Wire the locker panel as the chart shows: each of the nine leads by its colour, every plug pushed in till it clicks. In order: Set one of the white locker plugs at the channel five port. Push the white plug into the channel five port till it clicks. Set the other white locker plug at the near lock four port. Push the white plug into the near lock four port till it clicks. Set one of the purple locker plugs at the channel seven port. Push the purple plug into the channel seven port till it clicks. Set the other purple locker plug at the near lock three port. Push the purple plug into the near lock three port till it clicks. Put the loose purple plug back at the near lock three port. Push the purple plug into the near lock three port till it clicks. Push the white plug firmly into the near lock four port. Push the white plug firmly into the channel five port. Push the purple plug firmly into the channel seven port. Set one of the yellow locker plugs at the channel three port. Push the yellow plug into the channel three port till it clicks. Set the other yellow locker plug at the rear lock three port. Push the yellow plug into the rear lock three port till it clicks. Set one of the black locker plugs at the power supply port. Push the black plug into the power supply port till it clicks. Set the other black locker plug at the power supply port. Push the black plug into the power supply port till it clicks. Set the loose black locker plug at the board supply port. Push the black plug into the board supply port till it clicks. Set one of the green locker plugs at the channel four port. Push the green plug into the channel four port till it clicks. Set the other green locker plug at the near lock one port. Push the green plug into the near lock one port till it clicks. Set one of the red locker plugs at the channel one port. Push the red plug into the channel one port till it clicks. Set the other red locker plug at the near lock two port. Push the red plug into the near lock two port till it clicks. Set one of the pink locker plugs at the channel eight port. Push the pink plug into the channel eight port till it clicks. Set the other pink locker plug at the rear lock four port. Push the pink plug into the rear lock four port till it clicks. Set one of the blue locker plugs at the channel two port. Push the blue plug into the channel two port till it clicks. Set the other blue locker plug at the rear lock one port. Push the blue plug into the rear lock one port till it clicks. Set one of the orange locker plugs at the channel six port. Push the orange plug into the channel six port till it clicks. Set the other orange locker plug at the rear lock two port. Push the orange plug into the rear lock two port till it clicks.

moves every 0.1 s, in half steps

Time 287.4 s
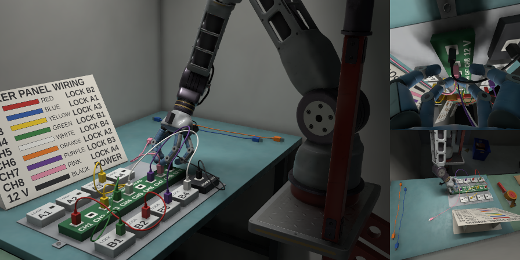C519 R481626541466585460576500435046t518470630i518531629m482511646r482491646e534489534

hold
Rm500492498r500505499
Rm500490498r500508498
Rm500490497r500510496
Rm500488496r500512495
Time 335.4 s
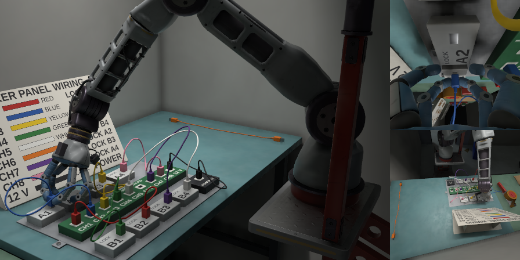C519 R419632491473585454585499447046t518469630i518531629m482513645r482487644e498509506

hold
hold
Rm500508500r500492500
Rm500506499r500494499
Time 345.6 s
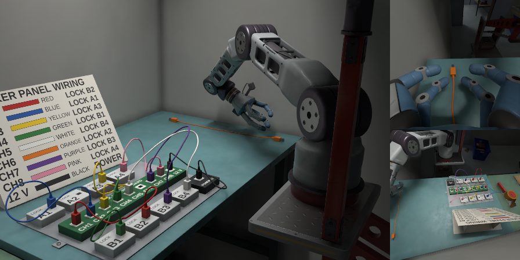C519 R569626634574550454447500415046t518470630i518531629m482519647r482481647e548546586

hold
R498500500
hold
R508506497
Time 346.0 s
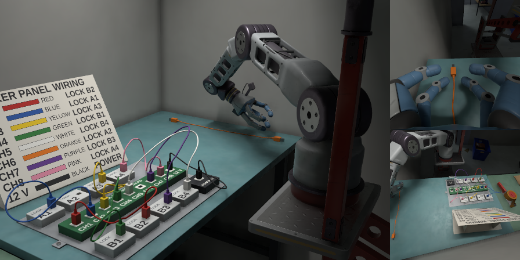C519 R569626635574550454447500415046t518470630i518531629m482519647r482481647e548546586

R521514491500496502500
R535526487
R542536482500496502500
R536538483500496500500
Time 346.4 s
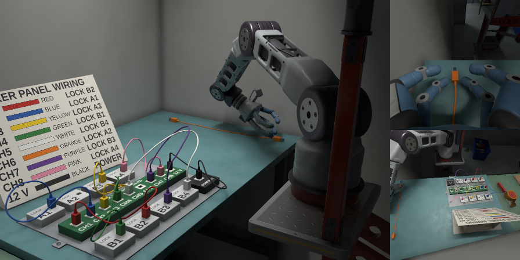C519 R577632631575550456450500414046t518470630i518531629m482519647r482481647e551544586

R524530487
R511518492
R504506497
R500500500
hold
Rm500501499r500505500
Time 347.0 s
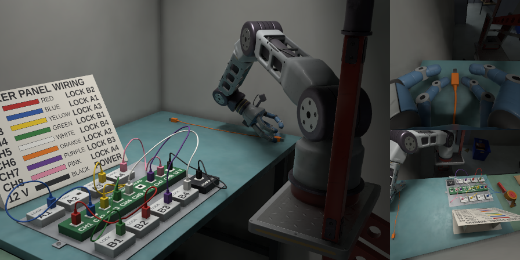C519 R579635630575550457450500413046t518470630i518531629m482519647r482481647e552544586

Rr500514495
Rm500497500
Rm500486495r500514494
Rm500486495r500513494
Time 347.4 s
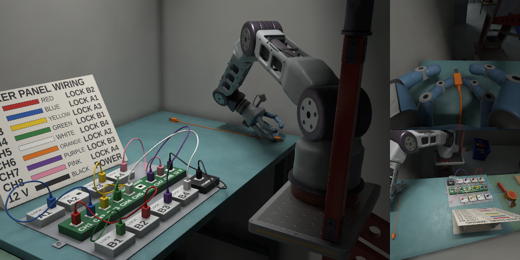C519 R579635630575550457450500413046t518469630i518531629m482519647r482491643e552544586

Rm500487495r500513493
hold
Rr500513494
Rr500512494
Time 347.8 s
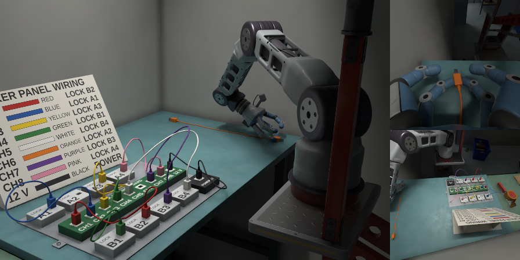C519 R579635630575550457450500413046t518469630i518531629m482519646r482492643e552544586

hold
hold
R495478493
R487450482502500502500
R474426461508506503500
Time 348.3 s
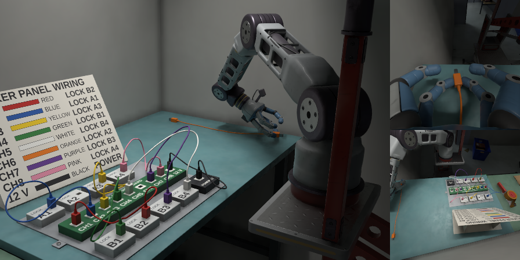C519 R577628627574551457450501414046t518469630i518531629m482519646r482492643e552538584

R464418442517514506500
R454420428523518509500
R444428419526522511500
R438438416528526512500
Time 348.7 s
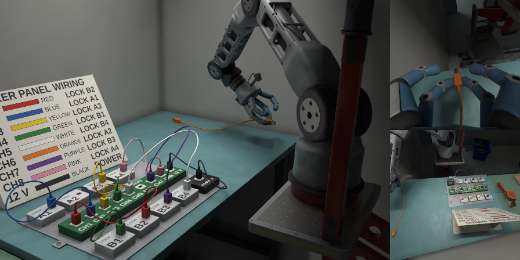C519 R566612611565563458438512422046t518470630i518531629m482519646r482492643e551514571

R436446414532528512500
R429450413534528513500
R425454413536530515500
R424456416538532515500
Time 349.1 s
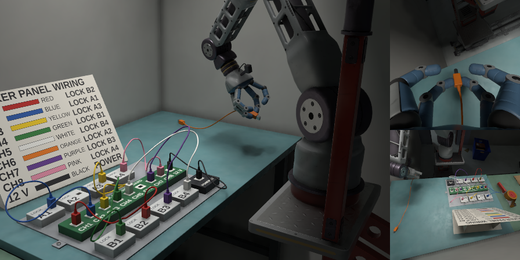C519 R551602593550579465422524442046t518470630i518531629m482519646r482492643e551494552

R420460416539534517500
R416462419541534517500
R414464421541534517500
R410468422541534517500
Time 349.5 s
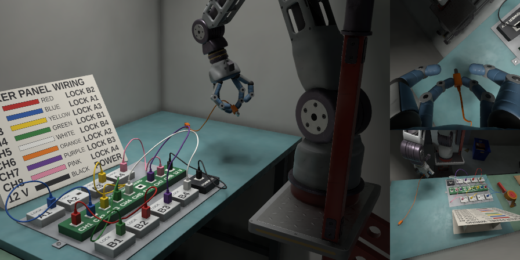C519 R532594576534592482408528471046t518470630i518531629m482519646r482492643e553479529

R409472424543536518500
R407474424543536518500
R405478426541534519500
R401484429539532517500
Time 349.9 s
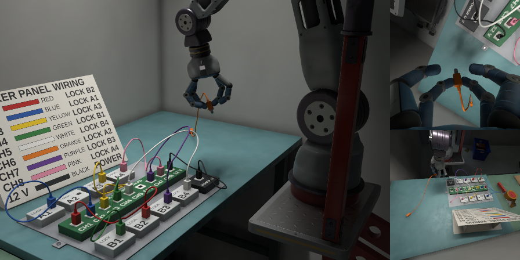C519 R512590560521598506402520504046t518470630i518531629m482519646r482492643e557472510

R399486429539532517500
R397492429538530515500
R398496431536528515500
R396502434532528516500
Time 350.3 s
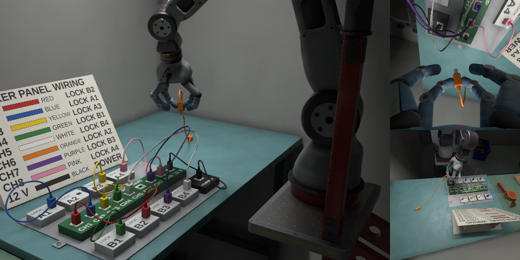C519 R490588546515595529404506529046t518470630i518531629m482519646r482492643e552472500

R398506433530526514500
R398516433528524512500
R400522433526520511500
R404532433519516509500
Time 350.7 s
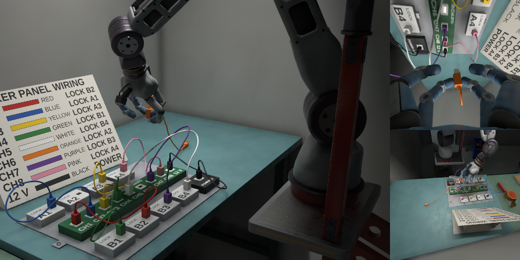C519 R468591532514588546411491544046t518470630i518531629m482519646r482492643e536477495

R412544432513512506500
R428564435506506503500
R445578441
R468574458
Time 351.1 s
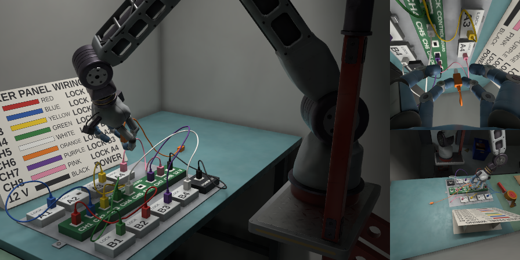C519 R455604520514586549413487547046t518470630i518531629m482519646r482492643e517488489

R486564474500498502500
R500560484
R508560485
R516550488
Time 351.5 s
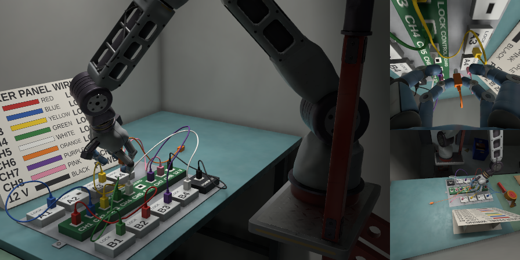C519 R454619515514586550413487547046t518470630i518531629m482519646r482492643e510494486

R523540489
R531532492
R538526495
R542518496
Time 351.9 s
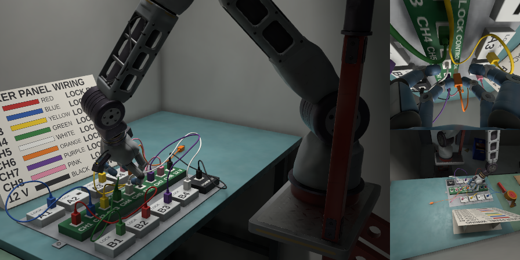C519 R461625513513586550413486547046t518470630i518531629m482519646r482492643e509495485

R538512499
R524506501
R508502501
hold
